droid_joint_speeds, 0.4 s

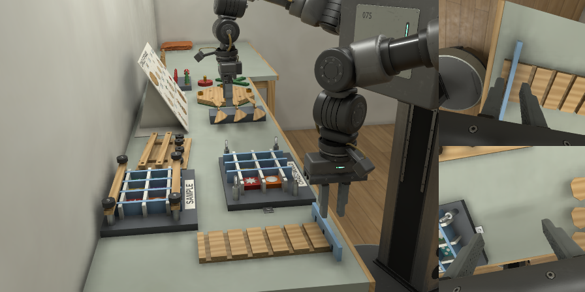R joints 117 46 -118 125 -73 11 6, 440 -310 923, 0 0 -100, -34 -94 0, 85. L joints 103 38 -115 111 -70 4 52, 491 277 848, 0 0 -100, 95 -33 0, 24. Torso joints 664. Base. Camera 982 857 1304, -37 -85 -39, -91 41 -4

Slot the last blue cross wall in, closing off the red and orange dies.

[0.00, 0.00, 0.00, 0.00, 0.00, 0.00, 0.00, 0.23, -0.20, -0.02, -0.04, -0.09, 0.10, -0.17, -0.07, 0.78, 0.000, 0.000, 0.000, 0.000]
